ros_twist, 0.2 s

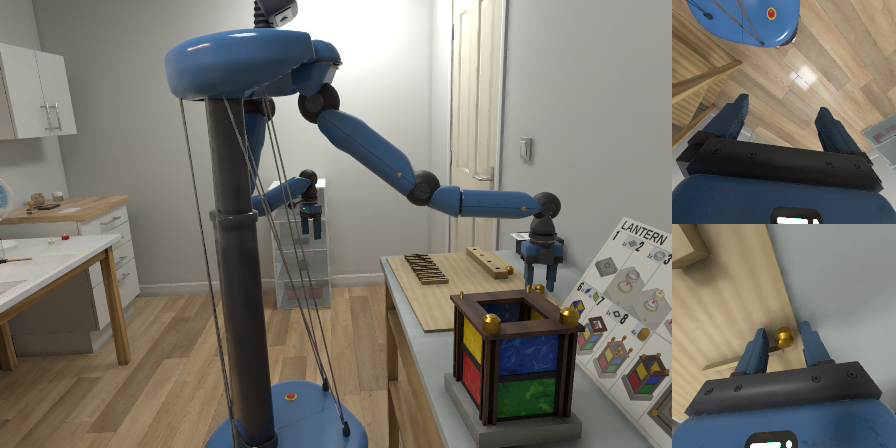R 516 -613 26, 0 1 -100, 80 -60 0, 46. L 271 244 41, 0 0 -100, 0 100 0, 94. Base. Camera -539 -1325 512, 49 84 -24, 85 -52 -5

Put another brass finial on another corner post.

right_twist: {linear: {x: -0.003, y: 0.000, z: -0.006}, angular: {x: 0.00, y: 0.00, z: 0.00}}
right_gripper: {position: 0.046}
left_twist: {linear: {x: 0.000, y: 0.000, z: 0.000}, angular: {x: 0.00, y: 0.00, z: 0.00}}
left_gripper: {position: 0.094}
cmd_vel: {linear: {x: 0.000, y: 0.000}, angular: {z: 0.00}}
